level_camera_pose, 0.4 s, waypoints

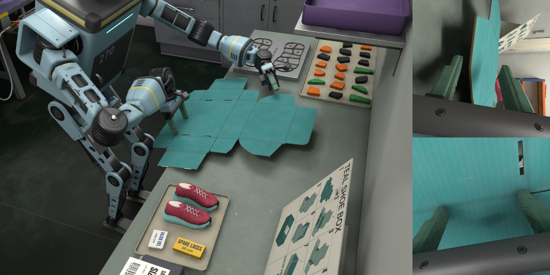R -130 946 1189, 27 96 -10, -35 0 -94, 91. L 259 888 1299, 18 17 -97, -31 -92 -22, 48. Base. Camera 1751, -2 65 76, 100 3 0
R467737547527596490465500406091 L565722575518517403469408478048 B500500500

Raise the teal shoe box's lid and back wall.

R467737547528595490466500406091 L565720573519517403469408477020
